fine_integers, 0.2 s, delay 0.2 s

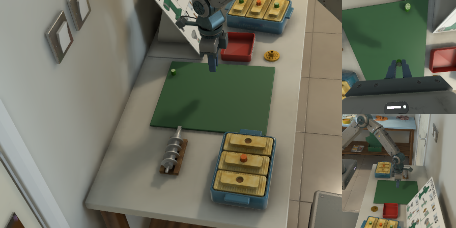R 582 -122 95, 0 0 -100, 5 -100 0, 15. Base. Camera 244 924 1047, 30 -63 -72, -94 -31 -13
58159,-12249,9471,-31392,-789,-34,1535,0,0,0

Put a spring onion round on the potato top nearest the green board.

53036,-4263,11947,-31390,-780,14,1430,-14,1,-1
